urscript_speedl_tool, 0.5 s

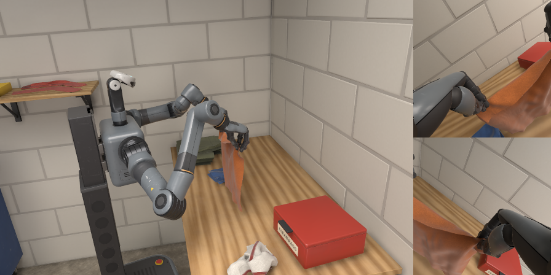R 94 514 1177, 8 98 15, 95 -12 28, 0, tips 13 42 123, 24 49 124, 6 52 126, -13 47 121. L 38 526 1412, 13 99 -11, -98 12 -13, 0, tips 12 -43 123, 23 -44 123, 6 -55 127, -13 -48 121. Base. Camera 844, -2 37 93, 100 6 0

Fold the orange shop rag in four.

speedl(in_tool([-0.026, 0.052, 0.110, -0.07, -0.01, 0.00]), a=5) # right
rq_move(255) # right
set_thumb([0.000, 0.000, 0.000]) # right
set_index([0.000, 0.000, 0.000]) # right
set_middle([0.000, 0.000, 0.000]) # right
set_ring([0.000, 0.000, 0.000]) # right
speedl(in_tool([-0.013, -0.053, 0.115, 0.06, 0.00, 0.01]), a=5) # left
rq_move(255) # left
set_thumb([0.000, 0.000, 0.000]) # left
set_index([0.000, 0.000, 0.000]) # left
set_middle([0.000, 0.000, 0.000]) # left
set_ring([0.000, 0.000, 0.000]) # left
set_base([0.000, 0.000, 0.000])
